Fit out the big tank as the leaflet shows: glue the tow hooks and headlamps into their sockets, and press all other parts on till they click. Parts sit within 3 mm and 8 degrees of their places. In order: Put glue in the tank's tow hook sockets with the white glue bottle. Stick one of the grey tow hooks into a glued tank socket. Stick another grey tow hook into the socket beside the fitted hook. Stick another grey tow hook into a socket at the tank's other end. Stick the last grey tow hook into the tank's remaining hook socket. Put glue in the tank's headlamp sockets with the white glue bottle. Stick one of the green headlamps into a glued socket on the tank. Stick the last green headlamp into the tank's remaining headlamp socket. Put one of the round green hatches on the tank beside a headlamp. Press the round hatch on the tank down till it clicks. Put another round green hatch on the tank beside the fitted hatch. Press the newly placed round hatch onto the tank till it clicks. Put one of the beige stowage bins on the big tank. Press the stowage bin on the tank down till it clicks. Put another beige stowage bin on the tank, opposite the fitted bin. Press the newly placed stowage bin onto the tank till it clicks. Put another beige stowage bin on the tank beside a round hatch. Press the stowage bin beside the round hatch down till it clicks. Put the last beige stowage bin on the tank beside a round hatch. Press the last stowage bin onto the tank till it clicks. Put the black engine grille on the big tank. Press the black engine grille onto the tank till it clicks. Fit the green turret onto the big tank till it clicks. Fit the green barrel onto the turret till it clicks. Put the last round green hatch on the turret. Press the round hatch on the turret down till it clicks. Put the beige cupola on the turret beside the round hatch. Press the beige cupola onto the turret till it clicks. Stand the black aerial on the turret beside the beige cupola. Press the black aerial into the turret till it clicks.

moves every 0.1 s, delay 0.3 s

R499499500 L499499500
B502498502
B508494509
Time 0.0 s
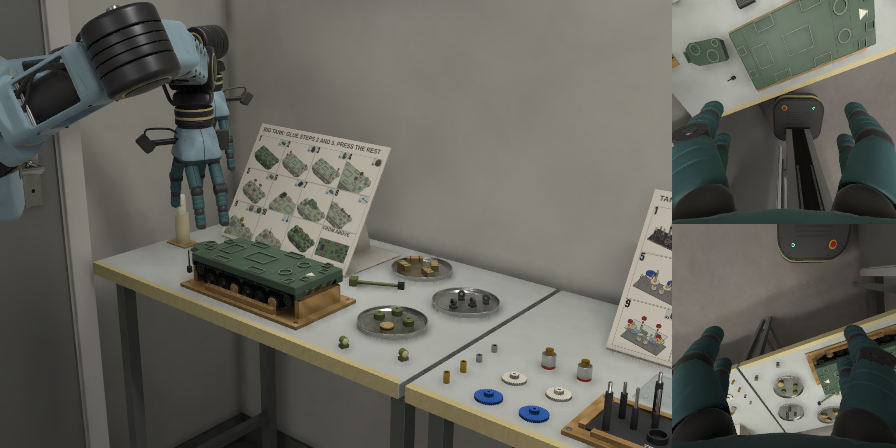C518 R444594573500600500454500589112t519434631i519566631m481566631r481434631e439524498 L437592656500600500546500411112t519566631i519434631m481434631r481566631e368553687

B517487518
B526480527
B534475535
B540470542
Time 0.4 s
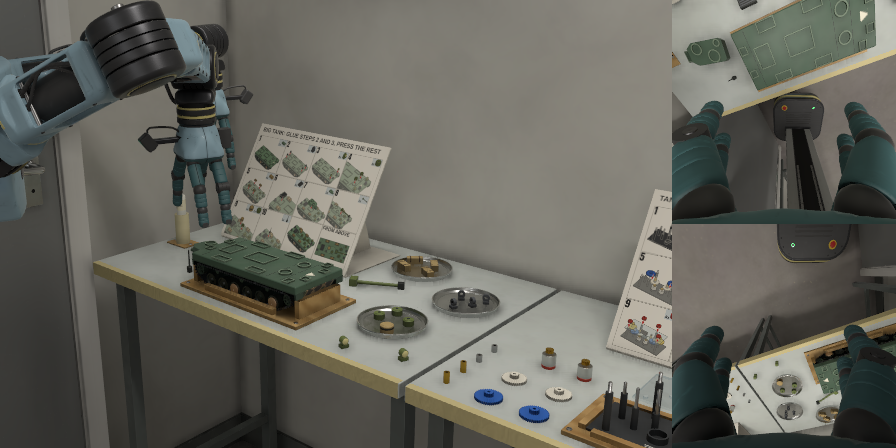C518 R446593574500600500452500588112t519434631i519566631m481566631r481434631e442524499 L437592657500600500548500412112t519566631i519434631m481434631r481566631e369553687

L500500499 B546466548
B551463553
B555461557
B556460559
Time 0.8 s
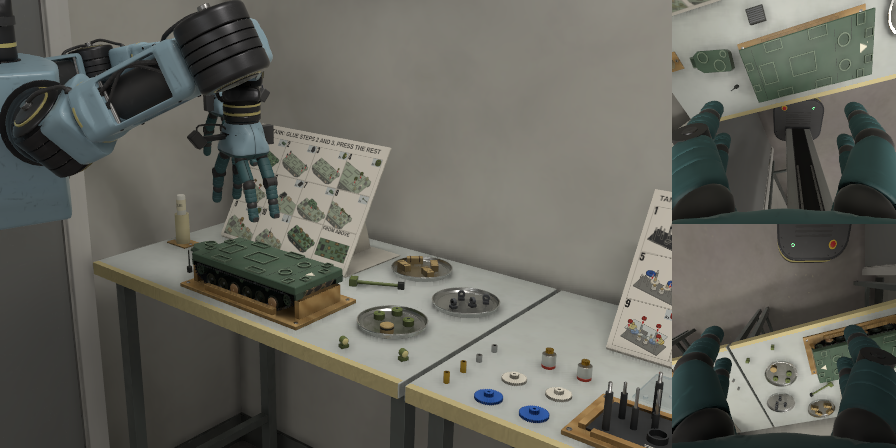C518 R464594583500600500443500582112t519434631i519566631m481566631r481434631e465524507 L446592665500600500557500418112t519566631i519434631m481434631r481566631e374553687

B557459559
B556460557
B553462555
B548465551
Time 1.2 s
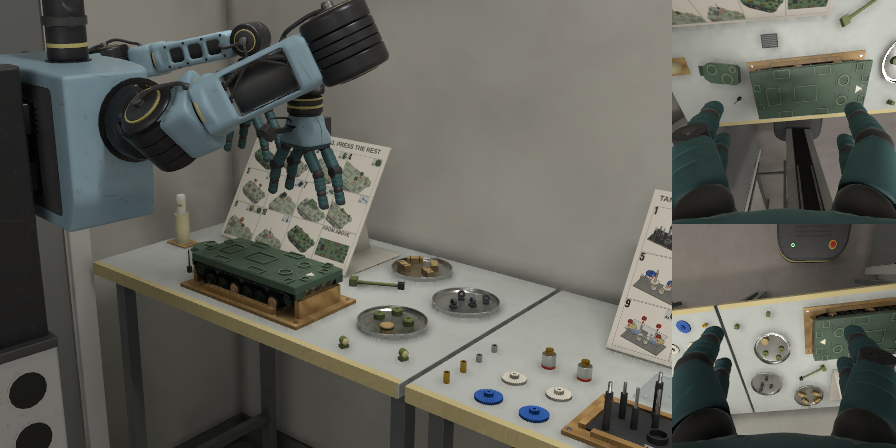C518 R489594600500600500430500572112t519434631i519566631m481566631r481434631e501524524 L457592677500600500570500429112t519566631i519434631m481434631r481566631e382553687

B543468545
B537472539
B530478531
B521484523
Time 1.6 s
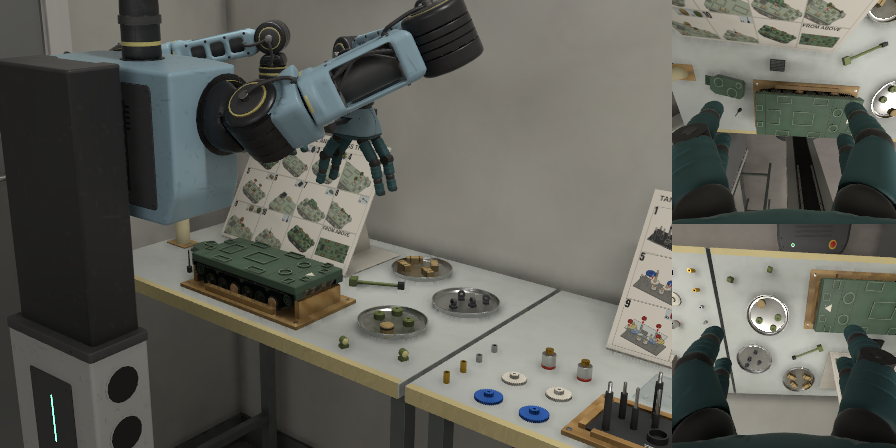C518 R509594620500600500420500560112t519434631i519566631m481566631r481434631e534524547 L466592691500600500580500440112t519566631i519434631m481434631r481566631e390553689

B513490513
R496499498
hold
hold
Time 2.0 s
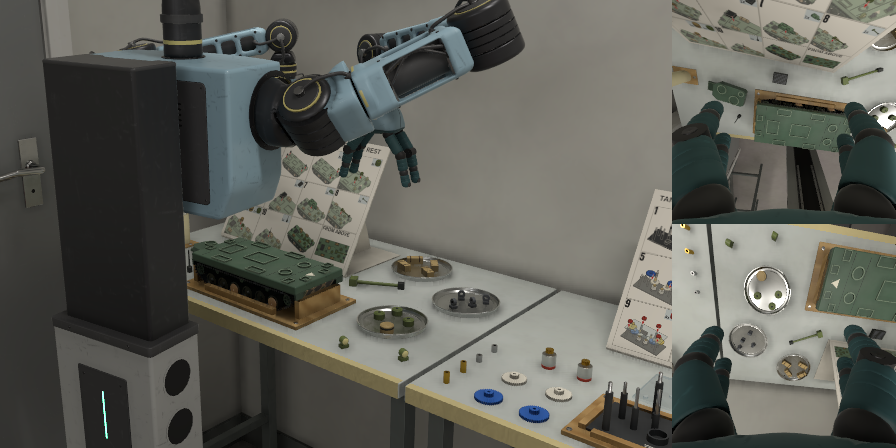C518 R519594632500600500415500553112t519434631i519566631m481566631r481434631e551524564 L470593699500600500585500447112t519566631i519434631m481434631r481566631e394553691

hold
hold
hold
hold
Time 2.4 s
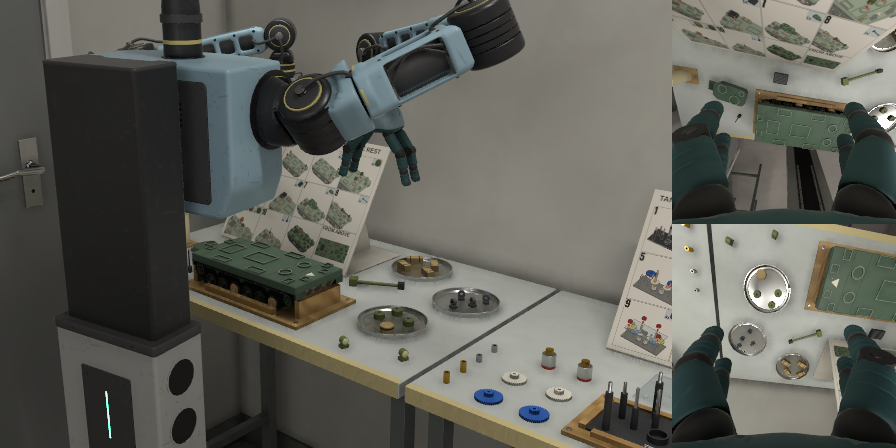C518 R518593632500600500415500553112t519434631i519566631m481566631r481434631e553524565 L469592699500600500585500448112t519566631i519434631m481434631r481566631e395553691

hold
R506507502502488499500t500502500i500498500m500498500r500502500 L485506506499501501500t500498500i500503500m500502500r500497500
R516517506504474498500t500512500i500488500m500488500r500512500 L471513515497503502500t500488500i500512500m500512500r500488500
R524529510505462498500 L453523525496505503500t500488500i500512500m500512500r500488500
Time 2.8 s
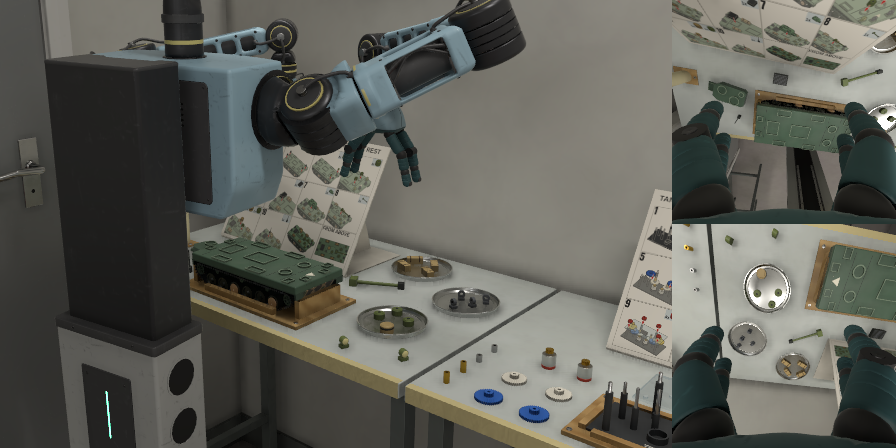C518 R519594632500600500415500553112t519434631i519566631m481566631r481434631e553524565 L470592699500600500585500448112t519566631i519434631m481434631r481566631e395553691

R528536511507456498500t500511500i500489500m500489500r500511500e512531493 L443528531495506503500t500489500i500511500m500511500r500489500
R530540511507453499500t500511499i500490499m500490499r500510499 L436531533495507504500t500489500i500511500m500511500r500489500
R531542511508451500500t500511500i500489500m500489500r500511500e510536492 L434531534494507504500t500489500i500511500m500511500r500489500
R531543511508451501500t500511500i500489500m500489500r500511500e508534493 L433531534494507505500t500489500i500511500m500511500r500489500
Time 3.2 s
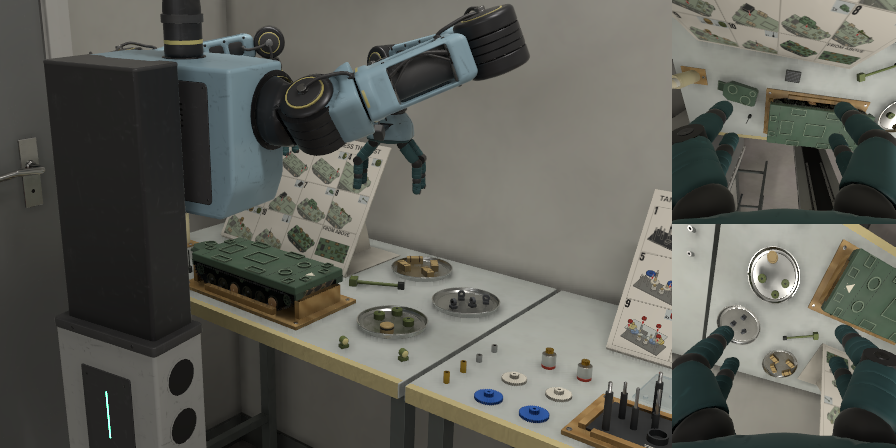C518 R524600635500600504403500524094t519445631i519556632m481556632r481444632e555528564 L459598705497600497583500444094t519555631i519445631m481444631r481556631e388555692

R532544511508452501500t500512500i500488500m500488500r500512500e506530497 L434531534495507505500t500489500i500511500m500511500r500489500
R533545512508452502500t500512500i500489500m500489500r500511500e504524503 L434531534495507505500t500489500i500511500m500511500r500489500
R533545512508452504500t500512500i500489500m500489500r500511500e502520512 L435531534495508505500t500496500i500510500m500510500r500490500
R532546512507452505500t500512500i500488500m500488500r500512500e501521520 L437530533496507505500t500496500i500505500m500505500r500495500
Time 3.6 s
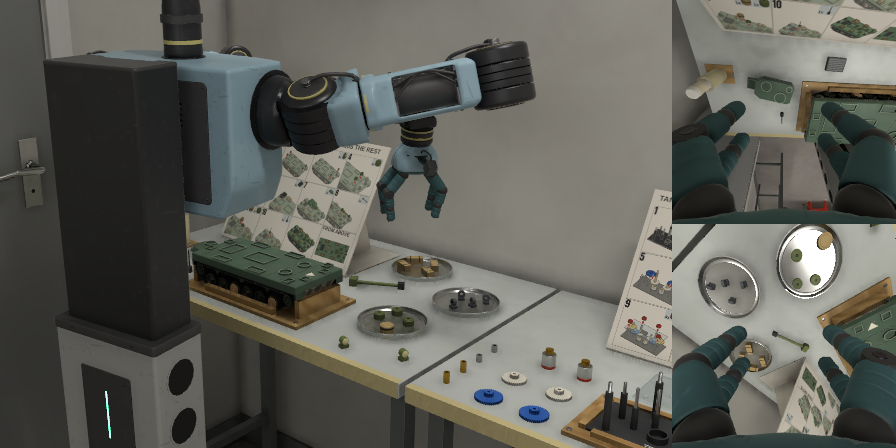C518 R535615639494599511406498465069t519458631i519544631m481544631r481456631e558540562 L436609717492599489578499437069t519542631i519457631m481456631r481544631e373559689

R532545512506453505500t500505500i500488500m500488500r500512500 L441528531496507505500t500499500i500501500m500501500r500499500
R531545512505454505500t500505500i500494500m500494500r500506500 L452523525497505505500t500492498i500509498m500509498r500491498
R529543512504457505500t500501500 L465516518498504504500t500499499i500501499m500501499r500499499
R524537510503465505500t500508499i500491498m500491498r500509498 L480509509t500493499i500511498m500511498r500489498
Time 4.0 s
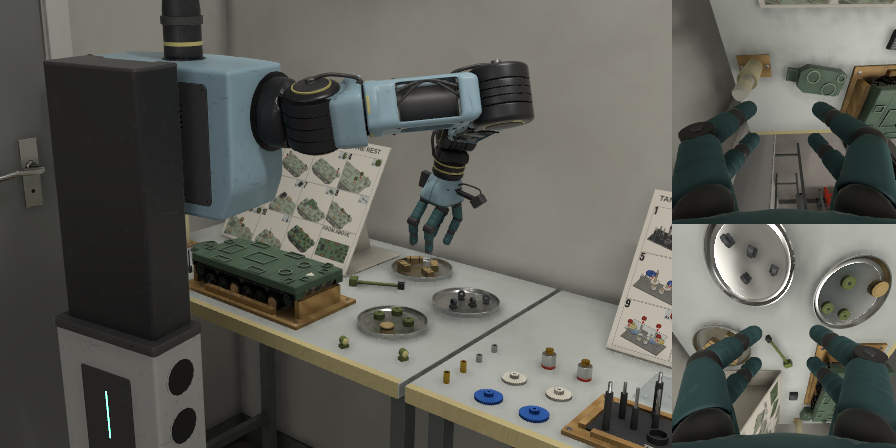C518 R546631644481598512441498419041t519473631i519530632m481530632r481470632e559548565 L413620729486598484572499431052t519534631i519466632m481466632r481534631e365561686

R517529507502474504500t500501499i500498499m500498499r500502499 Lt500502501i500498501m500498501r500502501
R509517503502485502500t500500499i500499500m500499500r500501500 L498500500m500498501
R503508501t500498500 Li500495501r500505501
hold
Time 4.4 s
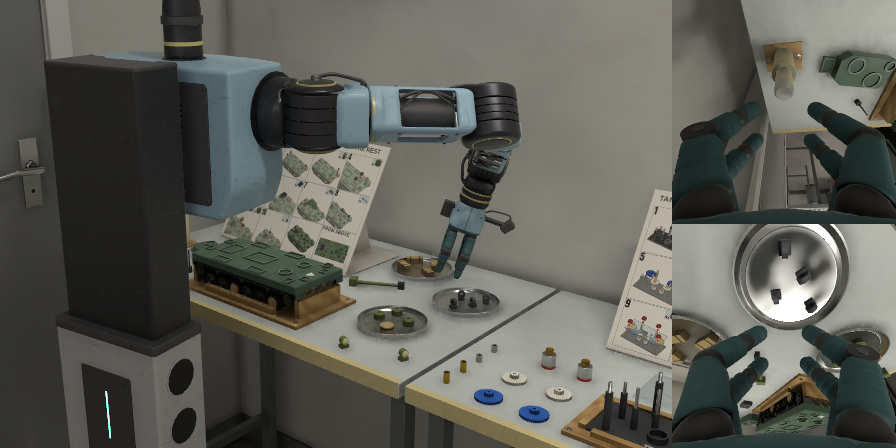C518 R556646648470595503487499401028t519478631i519523631m481523631r481477631e558558577 L401626736481597482569500427040t519529630i519472630m481472630r481528630e364563686

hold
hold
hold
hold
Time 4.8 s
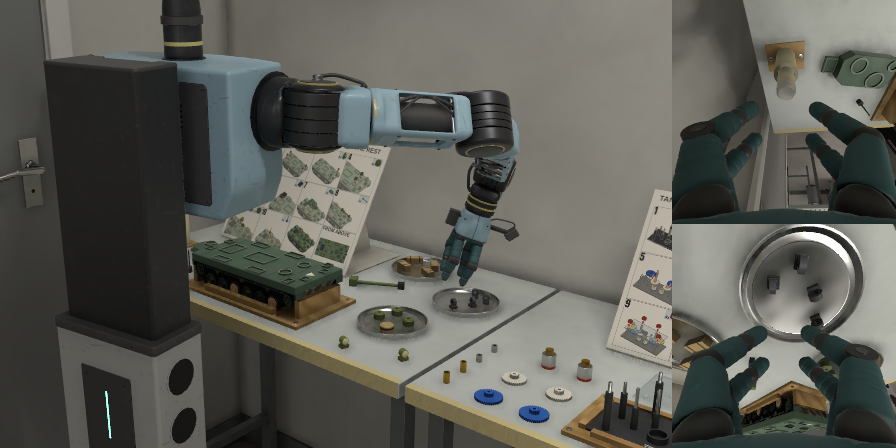C518 R557649648469595501496500400031t519477631i519524631m481524631r481476631e556562582 L401626736481597482569500427047t519532631i519468631m481469631r481532631e364563685

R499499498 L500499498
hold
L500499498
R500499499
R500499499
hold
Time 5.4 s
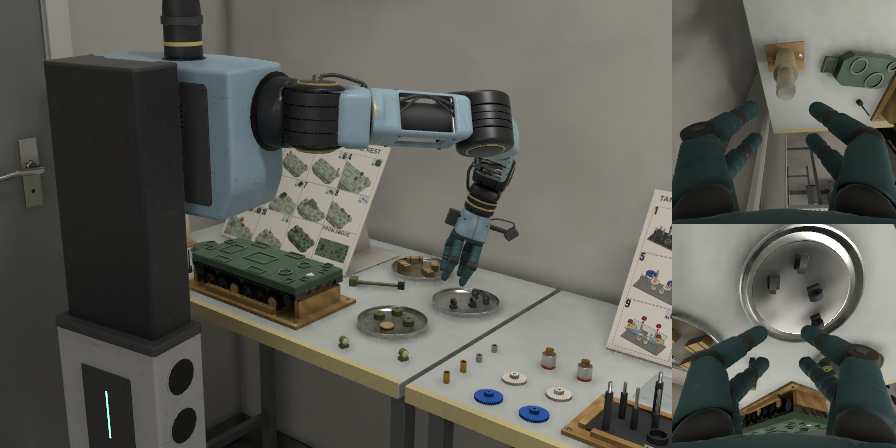C518 R557649648469595501496500400031t519477631i519524631m481524631r481476631e556561581 L401626736481597482569500427047t519532631i519468631m481469631r481532631e364563686

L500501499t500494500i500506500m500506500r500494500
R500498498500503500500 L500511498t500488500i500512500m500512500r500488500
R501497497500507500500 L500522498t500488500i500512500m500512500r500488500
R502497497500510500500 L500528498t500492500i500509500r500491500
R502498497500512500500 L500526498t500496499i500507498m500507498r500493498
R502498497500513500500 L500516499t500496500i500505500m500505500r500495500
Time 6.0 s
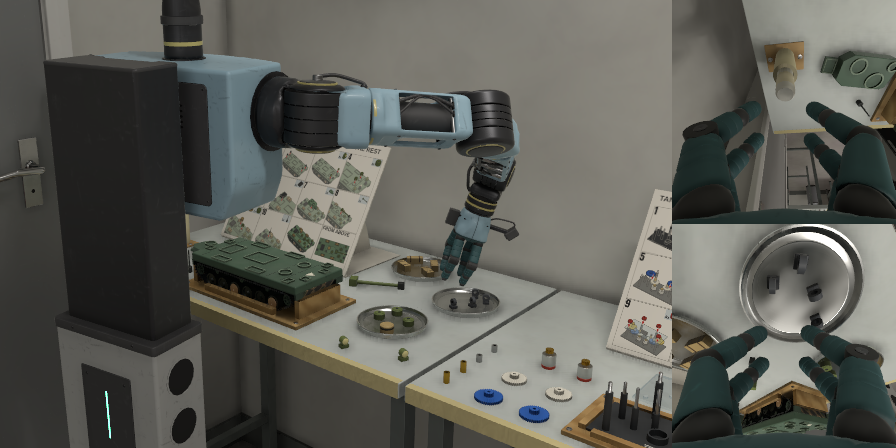C518 R557649648469595502495500400031t519477631i519524631m481524631r481476631e556561581 L401627735481597482569500427037t519526631i519473631m481473631r481527631e364563686

R502498496500513500500 L500507499t500497499i500504499m500504499r500496499
R502498496500513500500 Lt500494498i500508498m500507498r500493498
R502499497500513500500 Lt500493497i500511496m500510496r500491496
R502499497500513500500 Lm500508497r500492497
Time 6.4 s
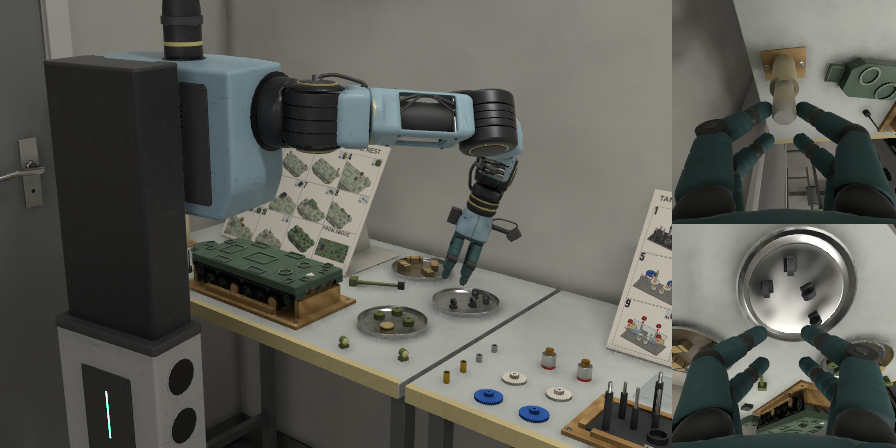C518 R558648648470595506481500402031t519477631i519524631m481524631r481476631e557560578 L401636735481597482569500427020t519518631i519482631m481483631r481517630e365566686

R502499497500513500500 Lt500493498i500512496m500506498r500494498
R502499496500513500500
R502500496500513500500
R502500497500513500500 L499493499r500499500
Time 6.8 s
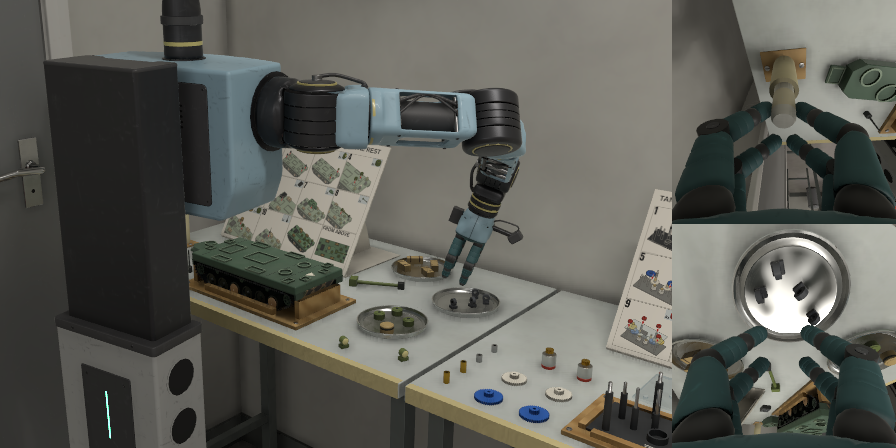C518 R559648647471595510466500406031t519477631i519524631m481524631r481476631e558560575 L401636735481597482569500427017t519516630i519483631m481491628r481509628e365566686

R502499497500513500500 L500485499
R502499497500513500500 L500473499
R502499496500513500500 L500464499
R502500496501513500500 L499457498
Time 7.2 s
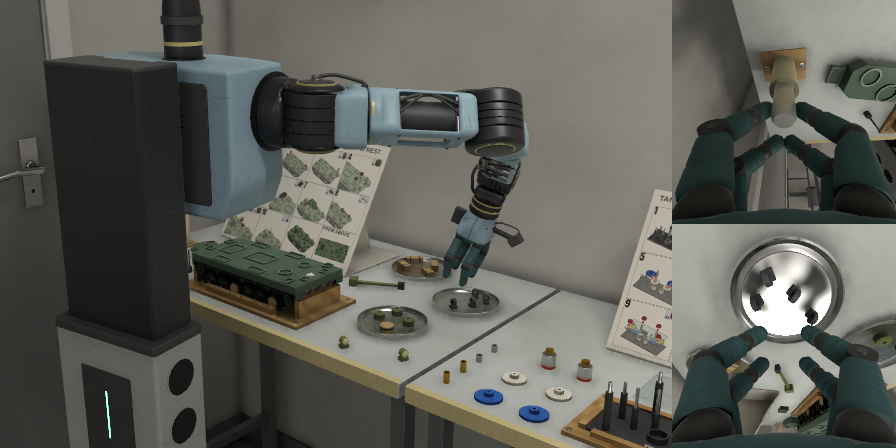C518 R560648646473595515451500413031t519477631i519524631m481524631r481476631e559559572 L401636735481597482569500427017t519516631i519483631m481493628r481507628e365566686

R502500497501513500500e501496496 L501456496e497484500
R503500497500513500500 L510467483
R502499497500513500500 L521481468
R502500496500513500500 L531494453
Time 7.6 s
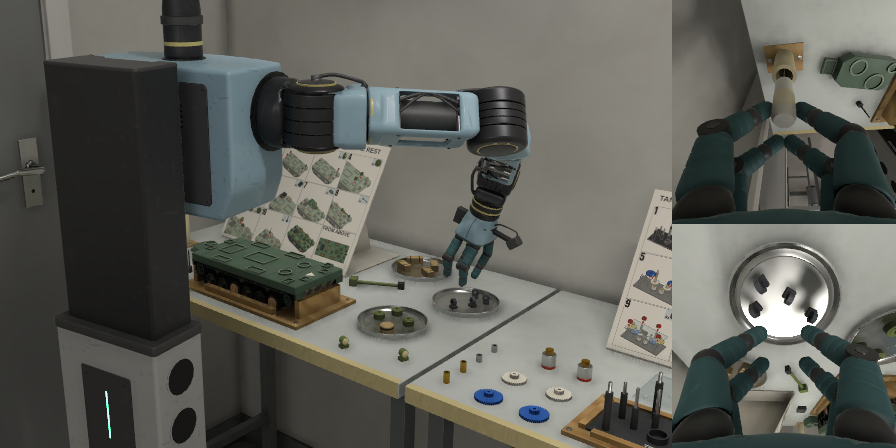C518 R561648646476595519438500422031t519477631i519524631m481524631r481476631e559558569 L401625735481597483569500427017t519516631i519483631m481493628r481508628e363563685

R502499497500513500500 L536499444
R502500497500513500500 L540501438
R502500497500512500500 L540501437
R502500497500512500500 L541502437
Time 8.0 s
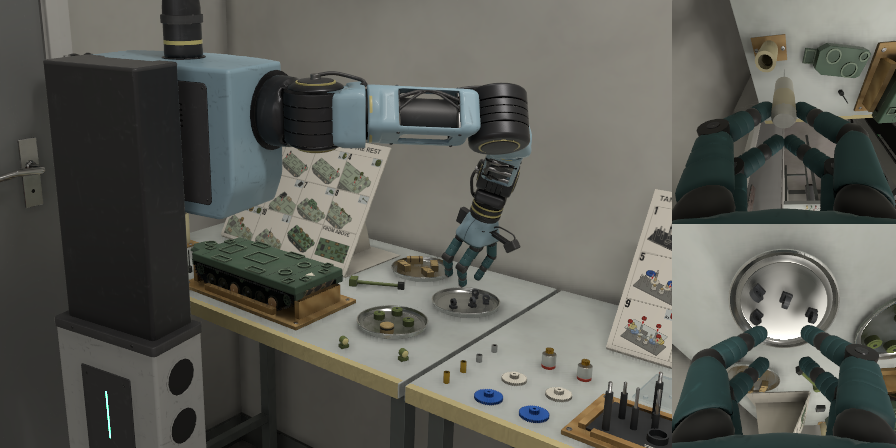C518 R562648645480595523426500433031t519477631i519524631m481524631r481476631e559557567 L407616727481597483569501427017t519516631i519483631m481493628r481508628e360560684

R502500497500512500500 L540502438
R502500497500513500500 L539502440e520505508
R501501497500512500500e500503494 L535502445e522505508
R501501497500511500500 L528501456e520504507
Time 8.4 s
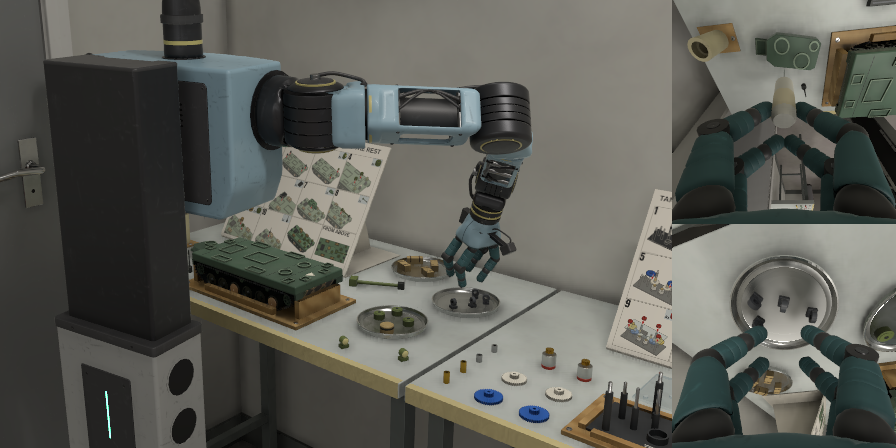C518 R563648644483595526417500445031t519477631i519524631m481524631r481476631e560556565 L421616705481597484569501427017t519516631i519483631m481493628r481508628e361561685

R501502498500509500500 L520501467e516505505
L512500481e510503503
Le506501502
R499499499 L501500497
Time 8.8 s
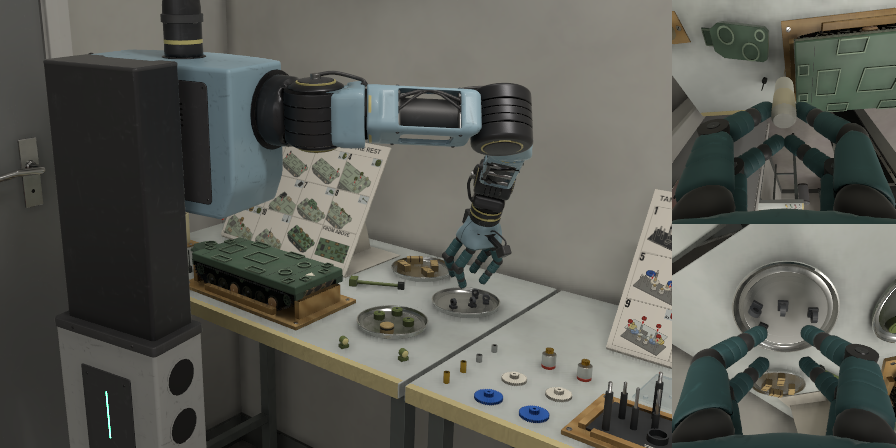C518 R564649643487595528409500458031t519477631i519524631m481524631r481476631e560557563 L434617687481597483569501427017t519516631i519483631m481493628r481508628e368563687

hold
hold
hold
hold
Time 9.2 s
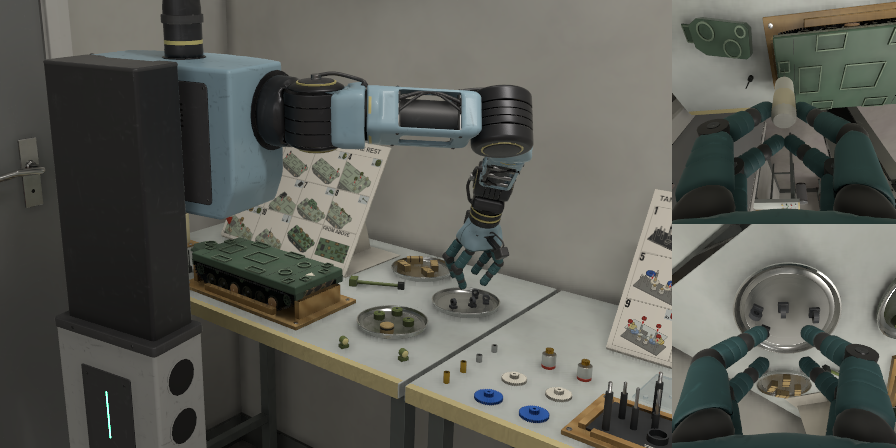C518 R564649643488595528407500462031t519477631i519524631m481524631r481476631e560557563 L437617682481597483569500427017t519516631i519483631m481493628r481508628e371563688

L498500500
hold
hold
hold
L498502498501500498500
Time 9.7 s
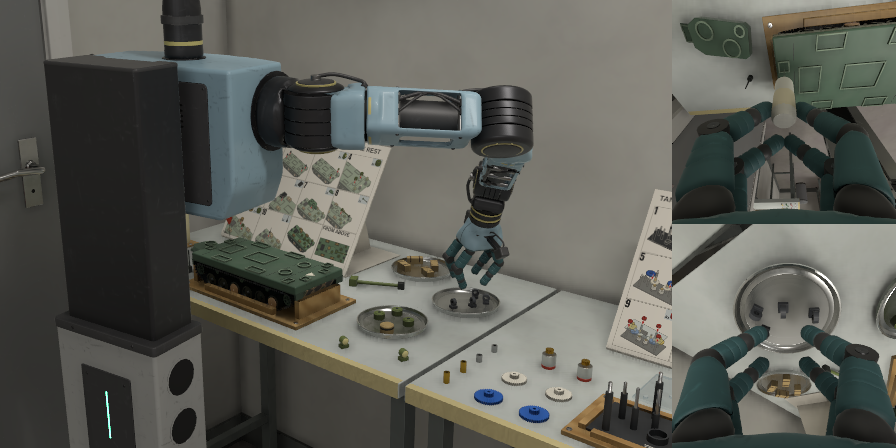C518 R564649643488595528407500462031t519477631i519524631m481524631r481476631e560557562 L437617682481597482569500427017t519516631i519483631m481493628r481508628e371563688

L497504497502500497500
L497508497
L497510498
L498509499
hold
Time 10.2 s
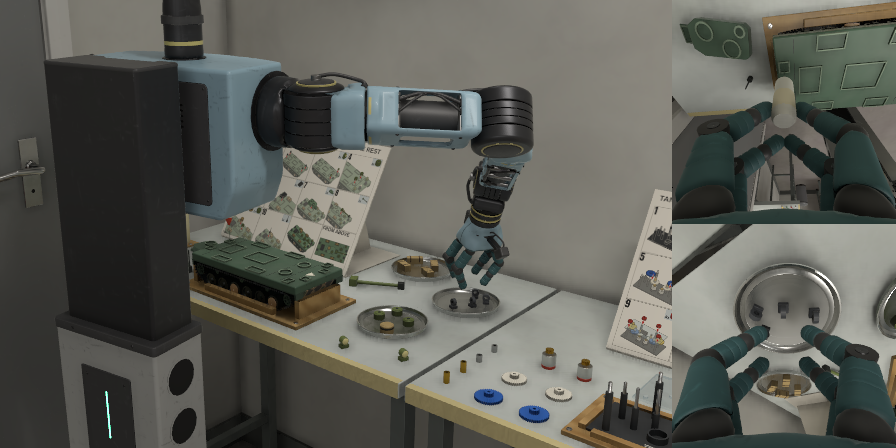C518 R564649643488595528407500462031t519477631i519524631m481524631r481476631e560557562 L437618682483597483569500427017t519516631i519483631m481493628r481508628e370563688

L500496500
L501489498
L511488489
L523491478
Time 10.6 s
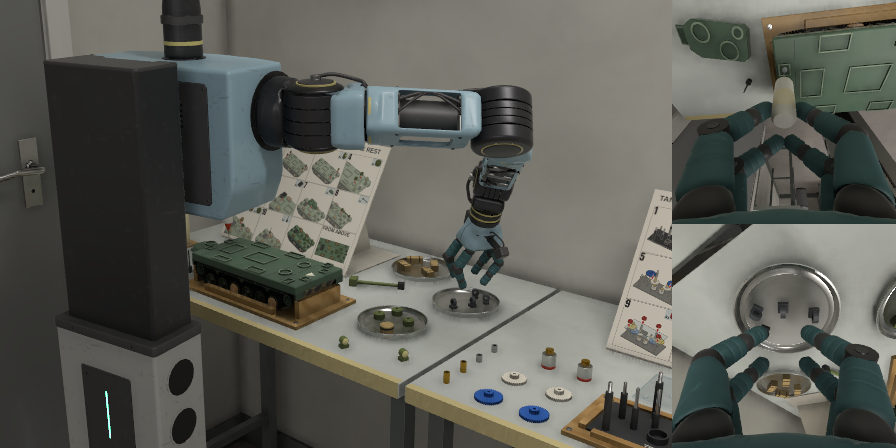C518 R564649643488595528407500462031t519477631i519524631m481524631r481476631e560557563 L436621681483597484569500427017t519516631i519483631m481493628r481508628e369564687

L539496465
L551498455
L558500448
L560500445
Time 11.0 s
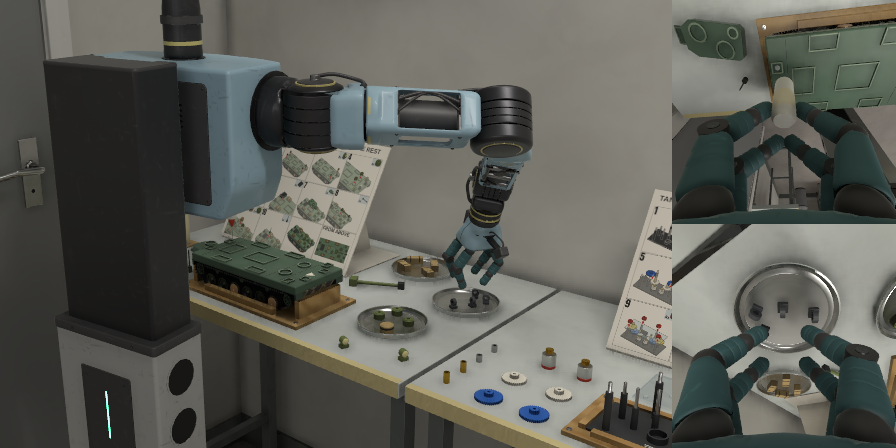C518 R564649643488595528407500462031t519477631i519524631m481524631r481476631e560557563 L440618678484597484569500427017t519516631i519483631m481493628r481508628e372564688

L560500445
L559500445
L557500447
L553500451
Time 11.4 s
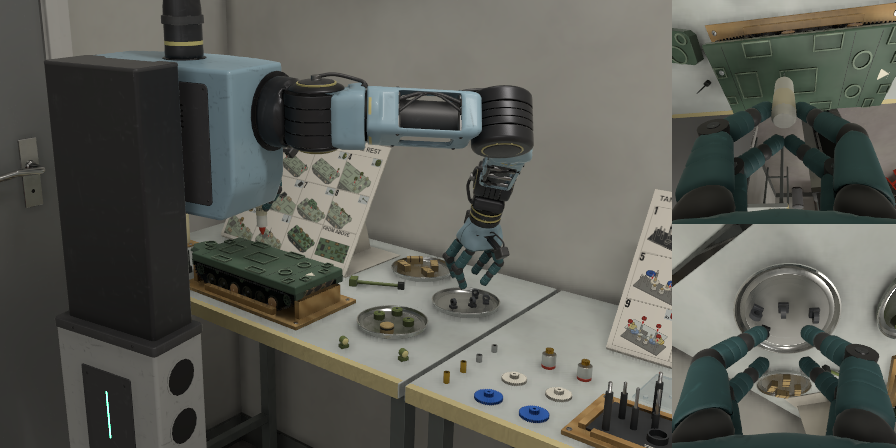C518 R564649643488595528407500462031t519477631i519524631m481524631r481476631e560557563 L459618662483597484569501427017t519516631i519483631m481493628r481508628e395567690

L543500460
L531500471
L517505484
L507510493
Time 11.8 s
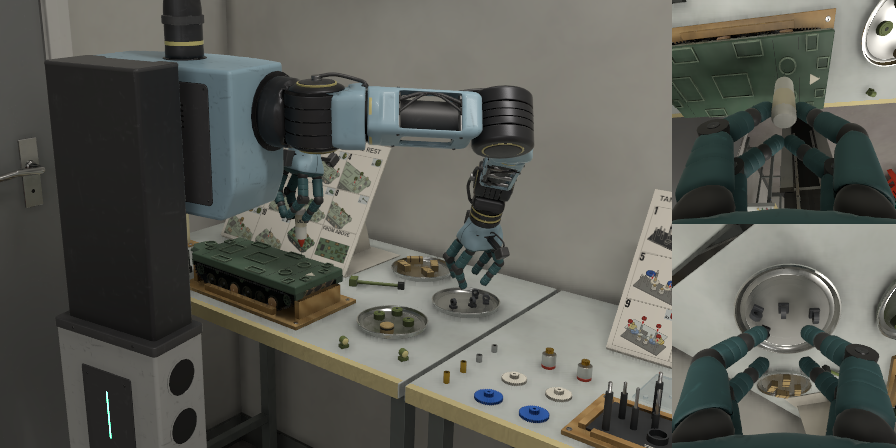C518 R564649643488595528407500462031t519477631i519524631m481524631r481476631e560557562 L480618644482597484569501427017t519516631i519483631m481493628r481508628e420569683

L501510498
hold
L498496500
L497490498
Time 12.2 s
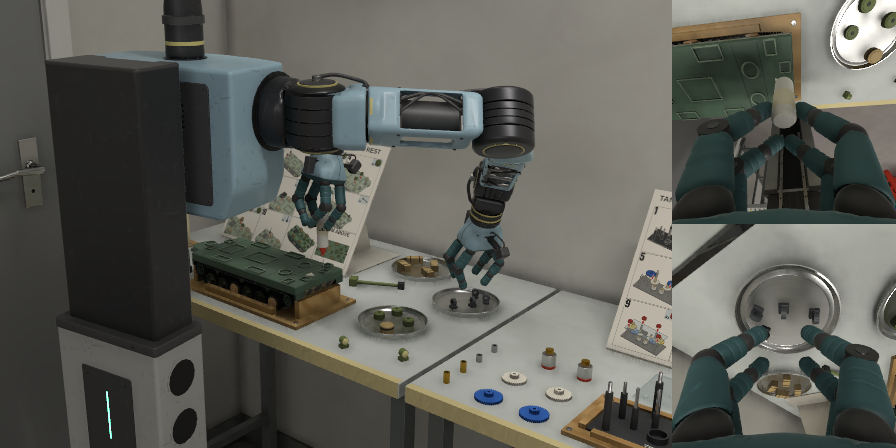C518 R564649643488595528407500462031t519477631i519524631m481524631r481476631e560557563 L488619636483597484569500427017t519516631i519483631m481493628r481508628e429569678

L489489489
L480492479
L475496473
L475500474
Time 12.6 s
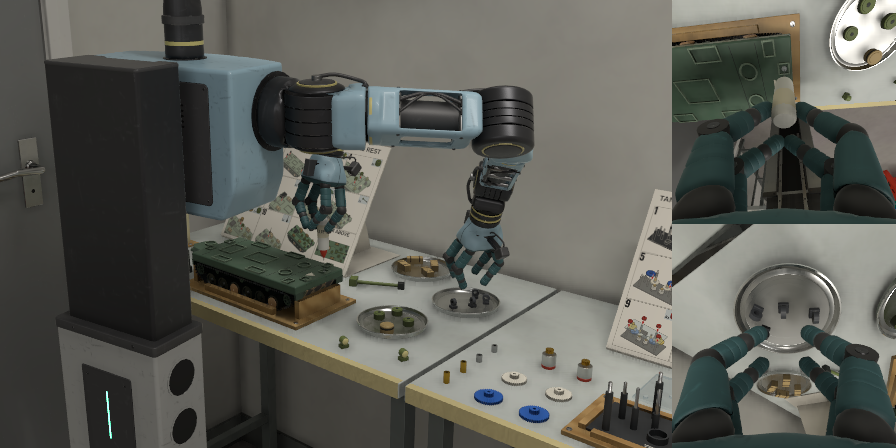C518 R564649643488595528407500462031t519477631i519524631m481524631r481476631e560557563 L488620636483597484569500427017t519516631i519483631m481493628r481508628e429569678

L483506482
L491510491
L497510497
hold
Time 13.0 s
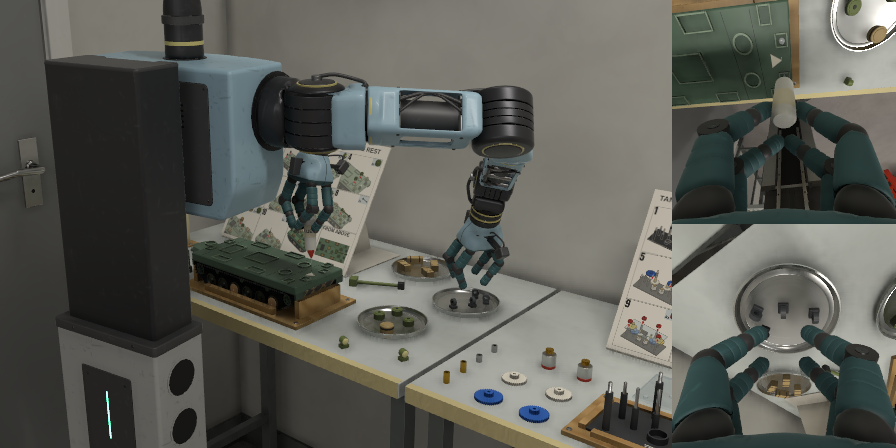C518 R564649643488595528407500462031t519477631i519524631m481524631r481476631e560557562 L482618628484597484569500427017t519516631i519483631m481493628r481508628e427570679

L499497500
L497489502
L487488510
L475491520
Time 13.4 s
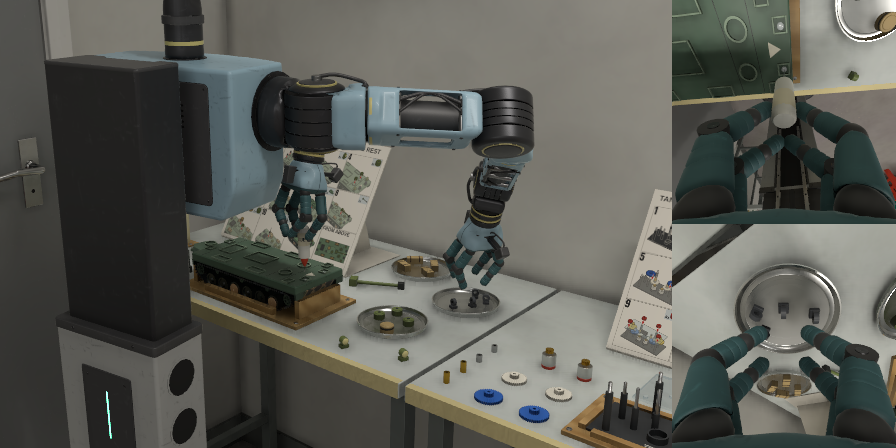C518 R564649643488595528407500462031t519477631i519524631m481524631r481476631e560557563 L480621626483597484569500427017t519516631i519483631m481493628r481508628e426571679

L458496534
L447499545
L439500552
L437501553
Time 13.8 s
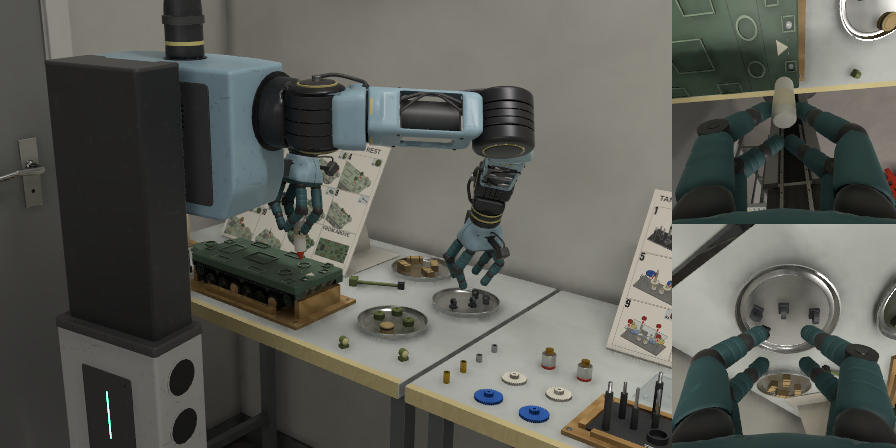C518 R564649643488595528407500462031t519477631i519524631m481524631r481476631e560557563 L476618629484597484569500427017t519516631i519483631m481493628r481508628e423570682

L437501553
L438501552
L440500551
L443500548
